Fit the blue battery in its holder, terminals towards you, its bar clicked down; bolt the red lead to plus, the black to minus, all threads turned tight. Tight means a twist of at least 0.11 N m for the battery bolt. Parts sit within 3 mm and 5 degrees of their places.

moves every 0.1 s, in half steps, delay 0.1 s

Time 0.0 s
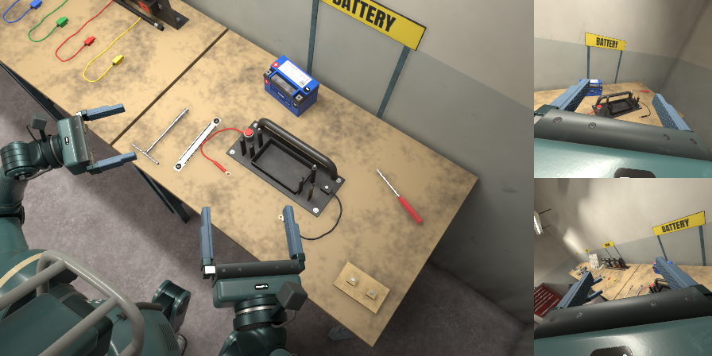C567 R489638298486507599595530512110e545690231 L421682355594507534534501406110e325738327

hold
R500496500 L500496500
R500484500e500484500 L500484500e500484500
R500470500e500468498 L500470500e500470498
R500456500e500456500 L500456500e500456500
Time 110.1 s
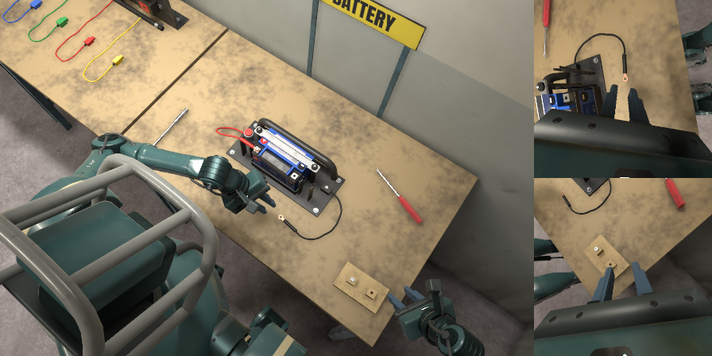C567 R569746282477582552592501539032e555673189 L497751332554583487424542450020e399726361

L592490420460482498500
L592490420460484504500
L594490422464484510500
L592492422468486516500
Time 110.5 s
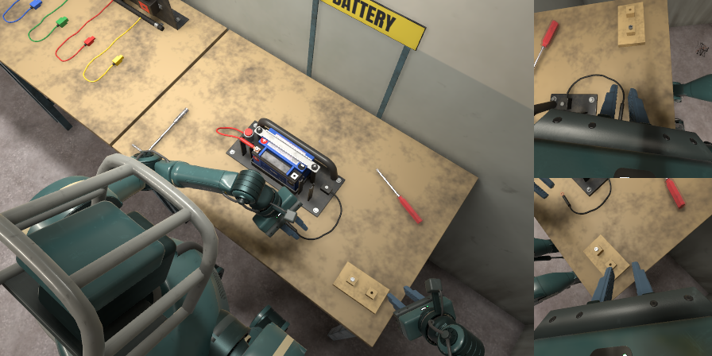C567 R569746282477582552592501539032e555673189 L517749315554579471431522431020e420732352

L592492420478486520500
L590494422488484524500
L582500430500482526500
L570510442508484524500
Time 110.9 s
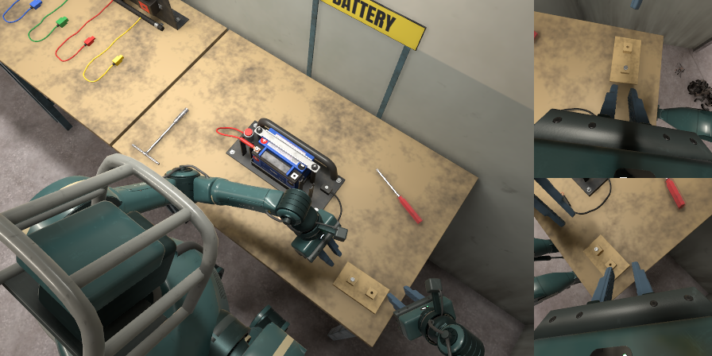C567 R569746282477582552592501539032e555673189 L537748299544584468438502422020e445727339

L548518460508490518500e570454468
L528522476506494510500e542462492
L514522492504496504500e518478504
L504516500e504490506
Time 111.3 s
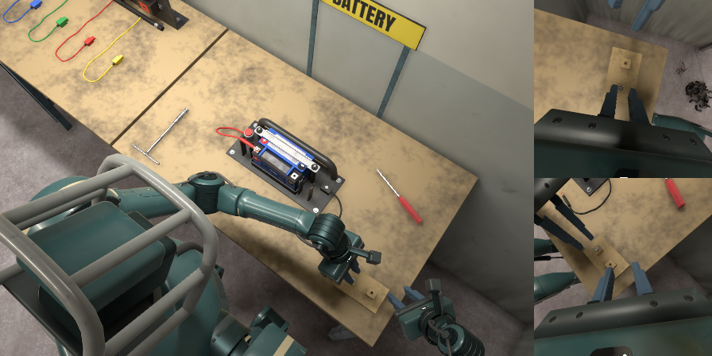C567 R569746282477582552592501539032e555673189 L544752292537589474442500418020e456719335

L500508502e498496506
hold
R500500500
hold
L500502502500500500497
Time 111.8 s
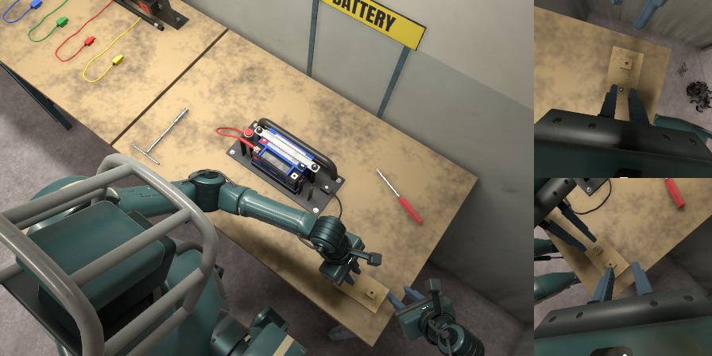C567 R569746282477582552592501539032e555673189 L544753292537589474442500418020e456719336

L502508500500500500497
L506518498
L508526494
L508530494498498500500
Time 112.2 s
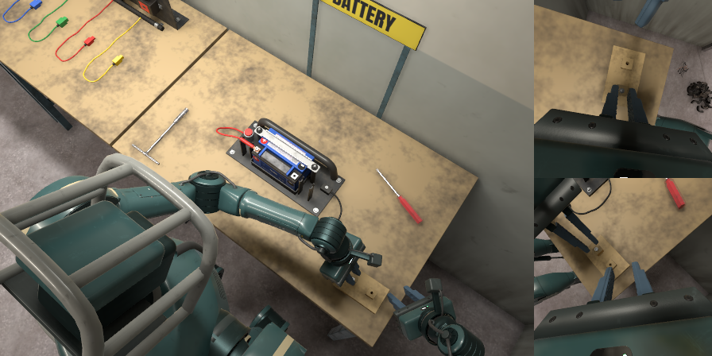C567 R569746282477582552592501539032e555673189 L545757292537589474442500418017e456719335

L506526496
L502520498
L500512500
hold
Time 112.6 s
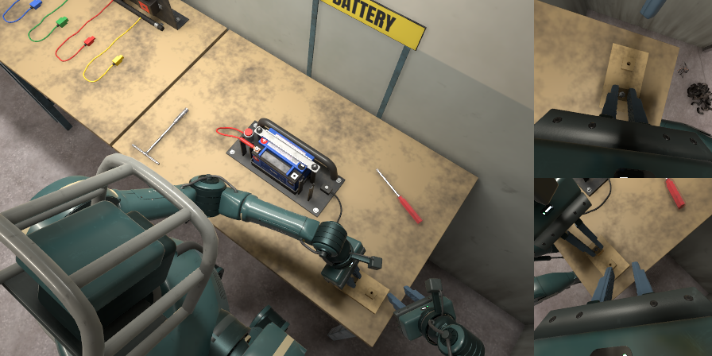C567 R569746282477582552592501539032e555673189 L546761291537589474443500418017e456720333

hold
L500502502500500500483
hold
hold
hold
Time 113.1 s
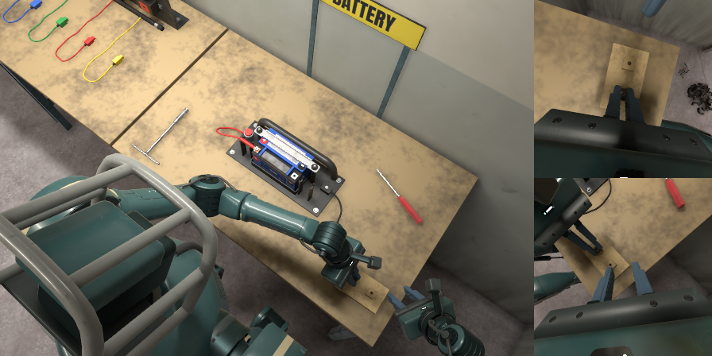C567 R569746282477582552592501539032e555673189 L546761291537589474443500418010e456720333

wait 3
Re498508498
hold
hold
Re498508496 Le500498500
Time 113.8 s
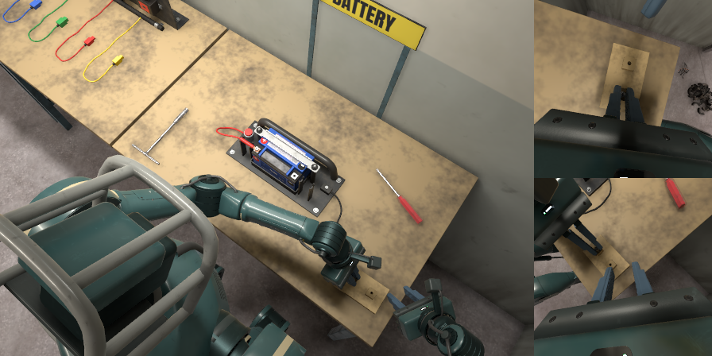C567 R569746282477582552592501539032e555674188 L546761291537589474443500418009e456721334

hold
Re498512496 Le500498500
R500502500500500500500
Re496510498 Le500498500
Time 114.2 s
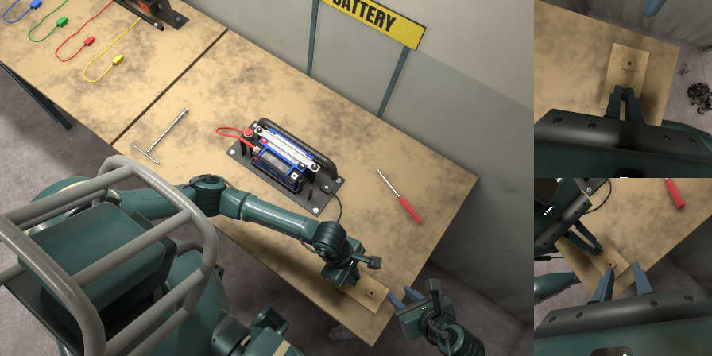C567 R569746282477582553592501539032e554676188 L546761291537589474443500418009e456721334

hold
R502498500e496514496 Le500498500
Re494514496
Re494516496
